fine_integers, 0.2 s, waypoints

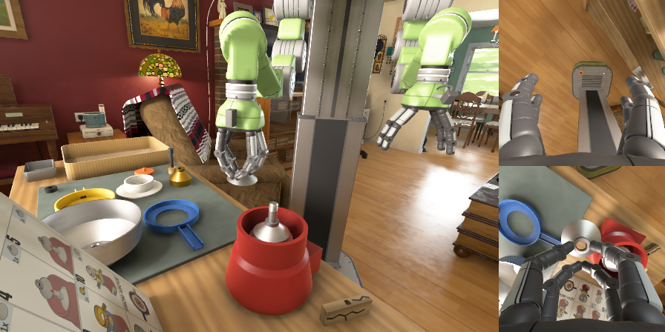R 526 -291 202, -1 0 -100, 25 97 -1, 20, tips 18 -18 146, 18 18 146, -18 5 147, -18 -6 146. L 368 123 245, 0 0 -100, 0 -100 0, 126, tips 18 74 147, 18 -74 147, -18 -74 147, -18 74 147. Base. Camera 1024 -211 395, -93 -11 -34, -13 99 4
52618,-29138,20176,-3932,-31096,78,1984,1830,-1757,14576,1842,1828,14589,-1842,453,14661,-1842,-583,14643,36836,12278,24479,-31410,0,5,12610,1843,7401,14657,1842,-7408,14653,-1842,-7408,14653,-1842,7409,14653,0,0,0

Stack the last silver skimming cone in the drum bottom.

56918,-26026,23179,-2166,-31317,-23,510,1830,-555,14045,1842,28,13856,-1842,-1633,13519,-1842,1514,13508,36856,12281,24460,-31426,-1,17,12610,1843,7401,14657,1842,-7408,14653,-1842,-7408,14653,-1842,7409,14653,-2,9,2
